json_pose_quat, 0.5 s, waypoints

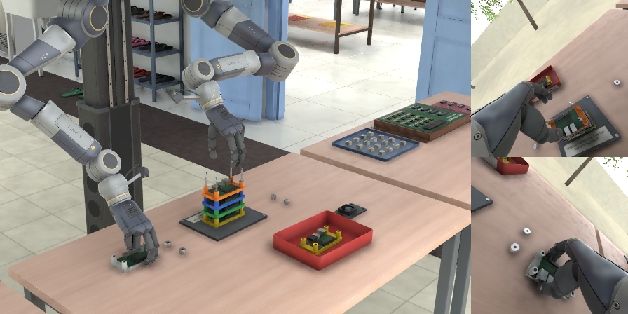R 387 -296 815, 0 0 -100, 100 0 0, 50, tips 15 14 125, 24 79 126, 6 79 125, -10 40 61, -21 39 55. L 394 -9 991, 0 1 -100, -100 -1 0, 63, tips 15 -7 124, 23 -86 126, 7 -86 125, -10 -40 65, -22 -39 59. Base. Camera 1613 -1261 1686, -64 68 -37, 72 69 1
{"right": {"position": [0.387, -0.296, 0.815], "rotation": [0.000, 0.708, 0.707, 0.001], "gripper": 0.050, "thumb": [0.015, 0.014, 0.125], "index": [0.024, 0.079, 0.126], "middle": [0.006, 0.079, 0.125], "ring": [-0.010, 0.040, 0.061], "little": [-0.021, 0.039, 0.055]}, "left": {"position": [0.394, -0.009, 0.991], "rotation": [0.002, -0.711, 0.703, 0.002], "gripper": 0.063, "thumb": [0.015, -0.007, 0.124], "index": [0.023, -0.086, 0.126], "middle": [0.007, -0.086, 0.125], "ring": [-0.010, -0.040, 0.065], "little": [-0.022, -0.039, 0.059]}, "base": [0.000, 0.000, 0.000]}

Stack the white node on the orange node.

{"right": {"position": [0.386, -0.276, 0.880], "rotation": [0.000, 0.708, 0.706, -0.001], "gripper": 0.035, "thumb": [0.016, 0.041, 0.119], "index": [0.023, 0.065, 0.123], "middle": [0.005, 0.066, 0.122], "ring": [-0.010, 0.041, 0.058], "little": [-0.021, 0.040, 0.052]}, "left": {"position": [0.453, 0.071, 1.000], "rotation": [0.002, -0.711, 0.703, 0.003], "gripper": 0.064, "thumb": [0.015, -0.008, 0.124], "little": [-0.021, -0.039, 0.059]}}
